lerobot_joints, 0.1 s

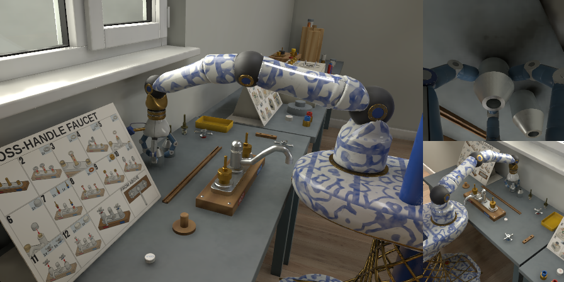R joints -18 72 -35 49 36 67 60, 690 42 24, 1 -1 -100, 34 -94 1, 43, tips 0 -29 133, 26 14 132, -26 14 132. Torso joints 476. Base. Camera 127 1008 556, 33 -86 -38, -93 -37 5
{"j1.pos": -17.7, "j2.pos": 71.7, "j3.pos": -34.9, "j4.pos": 49.5, "j5.pos": 35.7, "j6.pos": 66.6, "j7.pos": 59.9, "grip.pos": 30, "thumb_x.pos": 0.0, "thumb_y.pos": -29.4, "thumb_z.pos": 132.6, "index_x.pos": 26.2, "index_y.pos": 14.4, "index_z.pos": 132.4, "middle_x.pos": -25.9, "middle_y.pos": 14.1, "middle_z.pos": 132.0, "t1.pos": 476.4, "forward.pos": 0.0, "left.pos": 0.0, "turn_left.pos": 0.0}

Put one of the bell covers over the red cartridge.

{"j1.pos": -19.6, "j2.pos": 67.6, "j3.pos": -35.2, "j4.pos": 55.1, "j5.pos": 35.2, "j6.pos": 65.8, "j7.pos": 59.0, "grip.pos": 20, "thumb_x.pos": 0.0, "thumb_y.pos": -23.5, "thumb_z.pos": 130.3, "index_x.pos": 16.3, "index_y.pos": 9.4, "index_z.pos": 128.4, "middle_x.pos": -15.9, "middle_y.pos": 9.2, "middle_z.pos": 127.4, "t1.pos": 476.6, "forward.pos": 0.1, "left.pos": 0.1, "turn_left.pos": 0.0}
